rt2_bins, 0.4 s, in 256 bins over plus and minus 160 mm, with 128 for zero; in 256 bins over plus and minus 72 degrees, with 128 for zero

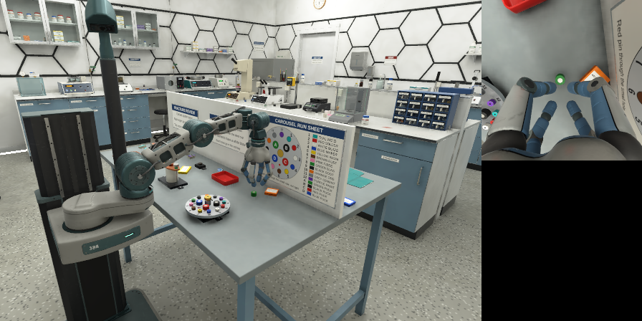R 228 628 927, 0 -1 -100, 89 45 0, 35, tips 0 -27 158, 27 0 158, 0 27 158, -27 0 157. Base. Camera 1041 -139 1407, -73 60 -33, 64 77 2

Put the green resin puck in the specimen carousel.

0 119 128 106 128 128 120 199 128 128 128 128 128 128 128 128 128 128 128 128 128 128 128
